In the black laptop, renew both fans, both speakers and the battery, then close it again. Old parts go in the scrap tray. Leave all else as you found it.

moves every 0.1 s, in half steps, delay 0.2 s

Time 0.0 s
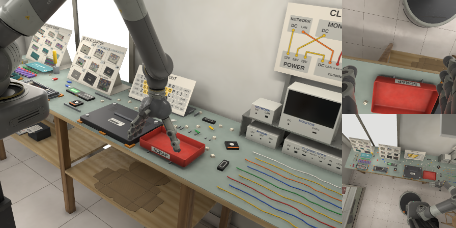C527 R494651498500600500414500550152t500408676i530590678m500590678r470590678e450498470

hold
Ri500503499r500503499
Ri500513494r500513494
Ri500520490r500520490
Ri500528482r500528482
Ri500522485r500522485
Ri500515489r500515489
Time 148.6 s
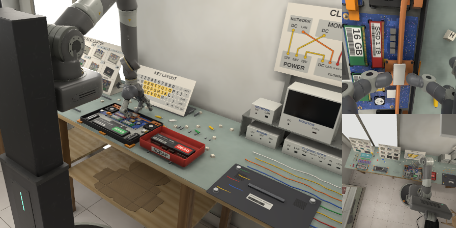C527 R463685614505600506561492579024t500476658i530603672m500523662r470604672e454521581

Ri500512491r500508493
Rr500505496
hold
hold
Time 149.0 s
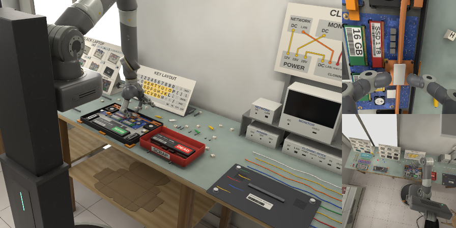C527 R463685614505600506561492579024t500475658i530621660m500523660r470622659e454521581

R500486500
R502470499
R510462490
R521464480
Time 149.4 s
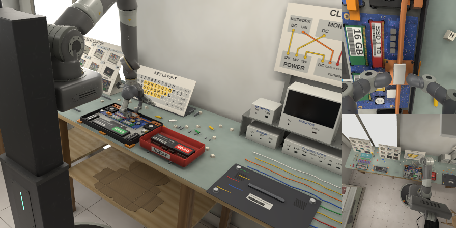C527 R463684613505600506561492579024t500475658i530624657m500523660r470625657e454520580

R540478460498500501500
R558494442r500500499
R570500431
R574500426r500501499
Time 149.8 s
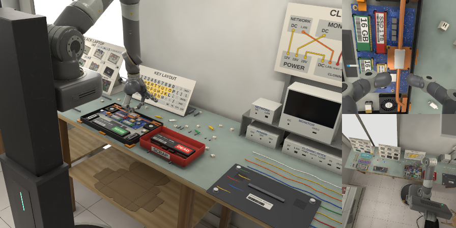C527 R468676609506600505561492579024t500475658i530624657m500523660r470624657e457514573

R575500424498500501500i500500499
R575500424
R577500423498500501500i500501499
R577500423i500505496
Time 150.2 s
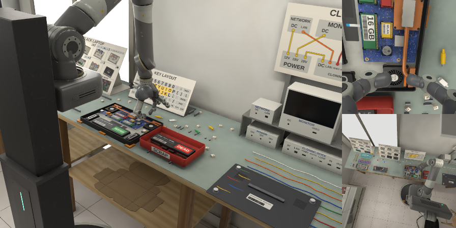C527 R482676595505600505561493579024t500475658i530624657m500523660r470625656e470513563

R576500426i500505496
R575502424499502503500
R575502424
R577500423
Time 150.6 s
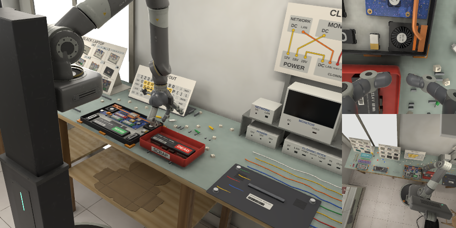C527 R499676578505600504561494579024t500475658i530624658m500523660r470625657e483513547

R576498426498500501500
R576498426
R577500423
R577500423e525522412
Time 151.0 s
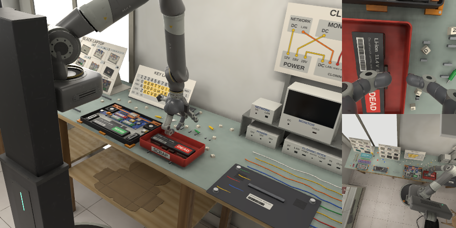C527 R518676558503600503561495579024t500475658i530624658m500522660r470625657e494516527

R575500424e522524414
R575500424498500501500e517526421
R578500425e514530429
R577500423e510530434
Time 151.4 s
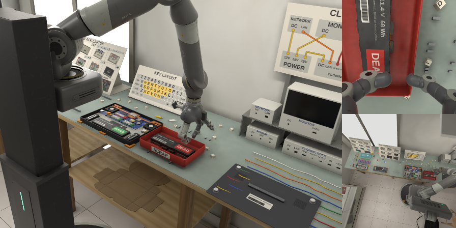C527 R535677541503600503561496579024t500475658i530624658m500522660r470625657e500520507

R575500424e508532439
R575500424e508534446
R576500426498502501500e509538452
R576500426e509540457
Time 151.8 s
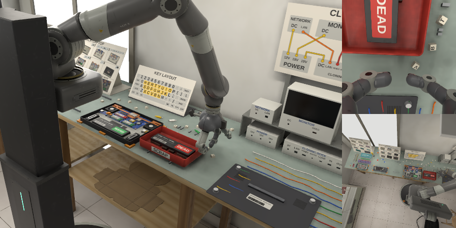C527 R552677524502600502561497579024t500475658i530624658m500522660r470625657e502527491

R575500424e507542462
R575500424e508546468
R576500426497500499500e511554474
R578500425e510556481
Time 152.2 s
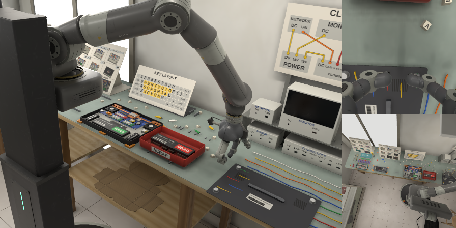C527 R569677507501600502562498579024t500475658i530624658m500522660r470625657e504536481

R575500424
R574500426
R567504435
R557508445498500501500
